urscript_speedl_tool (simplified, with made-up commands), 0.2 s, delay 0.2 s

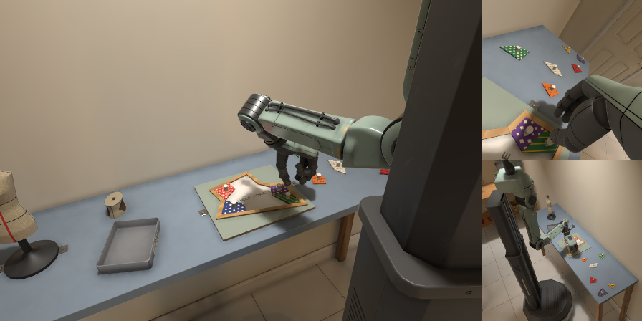R 130 483 702, 0 100 -1, 92 0 39, 22, tips 19 36 149, 31 77 150, 8 76 150, -13 48 79. Base. Camera 552, -2 51 86, 100 5 0

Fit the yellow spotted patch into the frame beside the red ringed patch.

speedl(in_tool([0.026, 0.237, -0.005, -0.02, 0.00, -0.16]), a=5)
rq_move(206)
set_thumb([0.000, 0.000, 0.000])
set_index([0.000, 0.000, 0.000])
set_middle([0.000, 0.000, 0.000])
set_ring([0.000, 0.000, 0.000])
set_base([0.000, 0.000, 0.00])
